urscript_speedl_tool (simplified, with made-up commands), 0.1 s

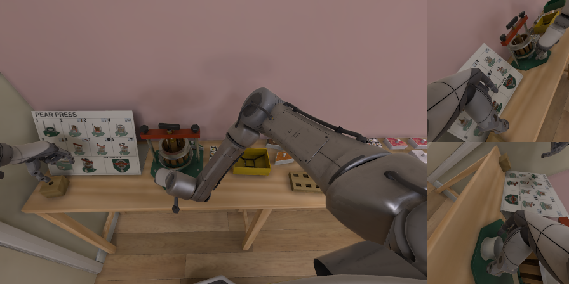R -175 718 419, 17 85 50, -95 0 32, 46, tips 11 6 134, 16 90 136, 7 46 75, -11 44 66. L -524 542 356, 0 100 0, -46 0 -89, 45, tips 12 -8 134, 16 -93 136, 7 -47 80, -11 -43 71. Base. Head -15 48. Camera 1599, 0 75 67, 100 0 0

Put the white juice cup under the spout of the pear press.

right: speedl(in_tool([0.032, -0.016, -0.107, 0.00, 0.00, 0.00]), a=5)
right: rq_move(137)
right: set_thumb([0.001, 0.009, 0.000])
right: set_index([0.000, 0.000, 0.000])
right: set_middle([0.000, 0.000, 0.000])
right: set_ring([0.000, 0.003, 0.010])
left: speedl(in_tool([0.000, 0.000, 0.000, 0.00, 0.00, 0.00]), a=5)
left: rq_move(144)
left: set_thumb([0.000, 0.000, 0.000])
left: set_index([0.000, 0.000, 0.000])
left: set_middle([0.000, 0.000, 0.000])
left: set_ring([0.000, 0.000, 0.000])
set_base([0.000, 0.000, 0.00])
set_head([0.00, 0.00])
